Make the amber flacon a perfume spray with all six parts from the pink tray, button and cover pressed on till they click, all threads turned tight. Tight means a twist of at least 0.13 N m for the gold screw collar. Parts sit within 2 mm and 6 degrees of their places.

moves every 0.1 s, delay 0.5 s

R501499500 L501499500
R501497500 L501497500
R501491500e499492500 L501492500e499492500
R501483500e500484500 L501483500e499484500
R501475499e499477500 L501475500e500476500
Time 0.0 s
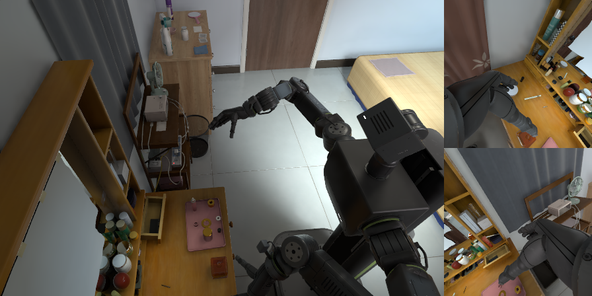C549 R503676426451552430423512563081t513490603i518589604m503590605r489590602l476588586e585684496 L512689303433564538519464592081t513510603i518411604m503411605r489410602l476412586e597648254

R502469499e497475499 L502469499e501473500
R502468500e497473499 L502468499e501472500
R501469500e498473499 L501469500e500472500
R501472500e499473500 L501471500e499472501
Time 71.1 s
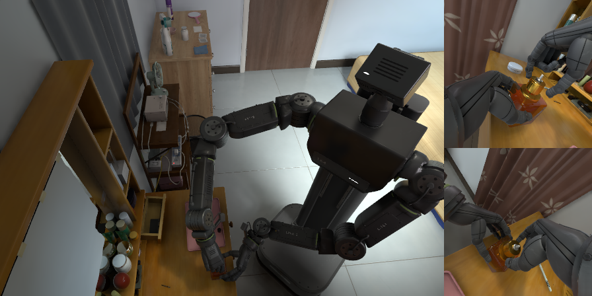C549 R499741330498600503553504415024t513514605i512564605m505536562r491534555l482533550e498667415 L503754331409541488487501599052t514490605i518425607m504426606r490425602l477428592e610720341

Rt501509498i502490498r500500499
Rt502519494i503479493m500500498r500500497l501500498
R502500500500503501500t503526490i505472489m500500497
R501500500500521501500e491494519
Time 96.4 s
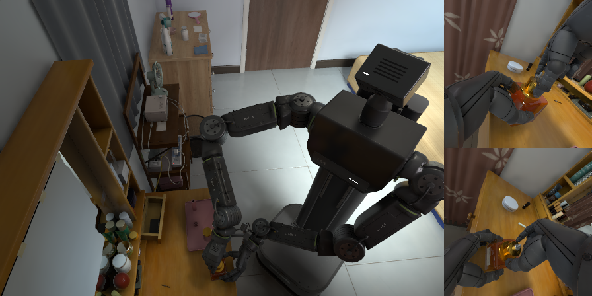C549 R499742330499600502454501411026t513513605i513565606m506537562r492534556l482533550e498668419 L503754331410541488487501599053t517491605i517424607m504426605r490425602l477428592e608719339

R499497497499454500500
R501498499500445499500
R503498499500436498500t500504500i500495500
R505498499499430497500
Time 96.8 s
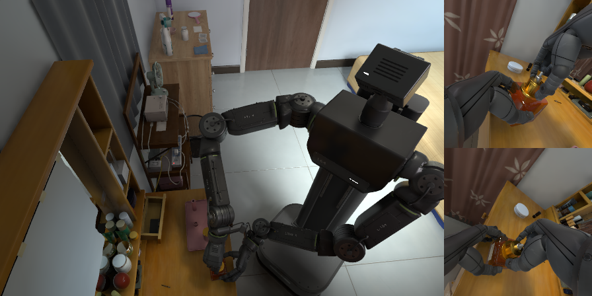C549 R500743330500600503485503401025t512513605i513565606m506537562r492534556l482533550e497664418 L503754331410541488487501599053t517491605i517424607m504426605r490425602l477428592e609719339

R506497499498437497500t500504500i500495500
R506498500499457497500t500504500i500494500
Rt500504500i500494500
R502499501500492500500t500504500i500494500
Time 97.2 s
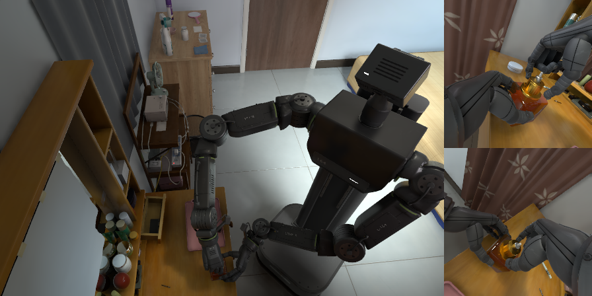C549 R499742330498600504538504408025t512513605i513565606m506537562r492534556l482533550e498668416 L503754331410541488487501599053t517491605i517424607m504426605r490425602l477428592e609719339

R501499501500504501500t500502499i500496499 Lt496474495r500503500
R500500501500521501500t501512497i502487496m500500499r500500498l500500499
R501499500500530501500t502522493i504478491m500500497l501500498e488495528
R501499501500525501500t503527491i504475489r500500497
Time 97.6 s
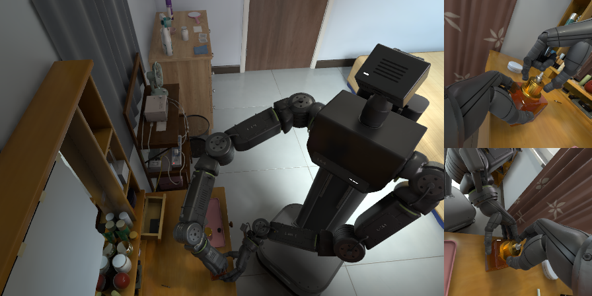C549 R500742329499600501589501454018t513518605i513559606m506537562r492534556l482533550e504675403 L503754331410541488487500599053t517491605i517424607m504426605r490425602l477428592e609719339

Rm500500497l501500498
Rt506526491i502475489m500500497r500500498l501500498
Rr500500498
Rt508525491m500500497r500500498l500500498
